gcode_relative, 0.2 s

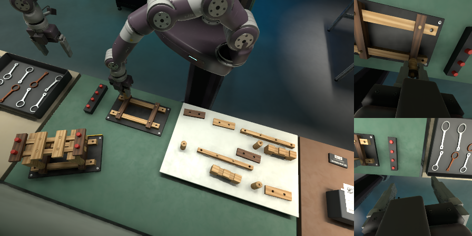R 511 -397 224, 0 0 -100, 64 -77 0, 94. L 393 -138 58, 0 0 -100, 42 -91 0, 25. Base. Camera 650 388 819, -38 -28 -88, -67 74 5

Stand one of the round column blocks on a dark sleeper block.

T2 G91 G1 X-0.1 Y0.1 Z-6.9 A0.0 B0.0 C0.0 S16.9
